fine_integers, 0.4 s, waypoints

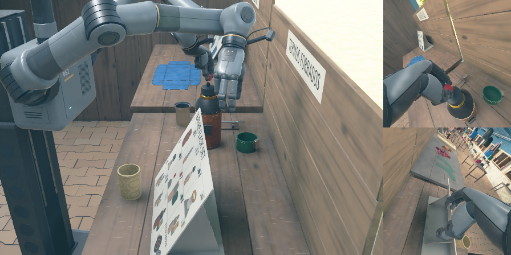R 639 -140 348, 4 2 -100, -22 -97 -3, 64, tips 16 7 123, 27 87 125, 6 87 125, -13 41 66. L 523 228 283, 23 -2 -97, -12 -99 -1, 11, tips 16 -33 123, 25 -61 125, 6 -60 124, -14 -43 56. Base. Camera 696 -1082 750, -16 88 -46, 98 17 -1
63884,-13956,34777,-30951,3459,-588,6402,1647,654,12322,2724,8705,12450,560,8707,12455,-1314,4050,6623,52253,22782,28262,31121,-1862,3658,1074,1645,-3316,12291,2474,-6072,12463,560,-6008,12405,-1353,-4259,5650,0,0,0

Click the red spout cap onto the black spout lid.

63874,-14015,34782,-30944,3460,-589,6371,1640,686,12322,2705,8711,12447,560,8690,12453,-1330,3996,6561,52220,22445,27618,31252,-1885,3222,0,2134,-6157,11006,2377,-4395,11834,560,-4599,11705,-1339,-4231,5671,4,0,4
